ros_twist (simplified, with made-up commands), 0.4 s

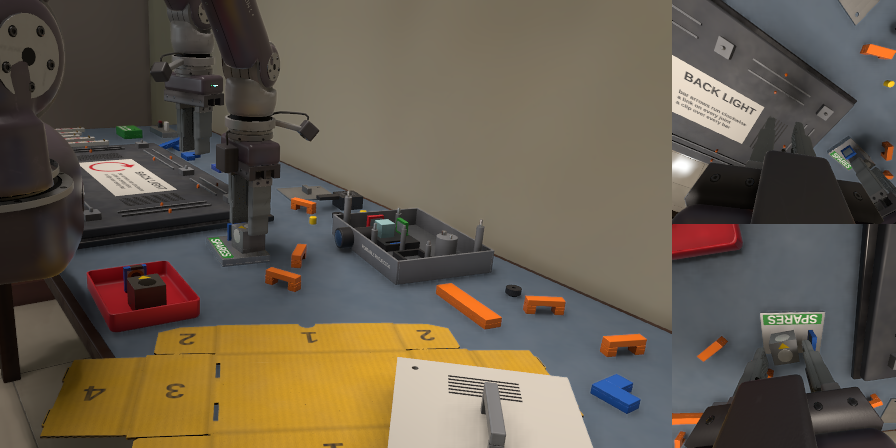R 404 92 55, 0 0 -100, -7 100 0, 50. L 403 337 116, 1 0 -100, 45 -89 0, 26. Base. Camera 45 -769 360, 48 82 -31, 87 -49 6

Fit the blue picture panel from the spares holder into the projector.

right_twist: {linear: {x: 0.000, y: -0.001, z: -0.042}, angular: {x: 0.00, y: 0.00, z: 0.00}}
right_gripper: {position: 0.050}
left_twist: {linear: {x: 0.000, y: 0.000, z: 0.000}, angular: {x: 0.00, y: 0.00, z: 0.00}}
left_gripper: {position: 0.026}
cmd_vel: {linear: {x: 0.000, y: 0.000}, angular: {z: 0.000}}
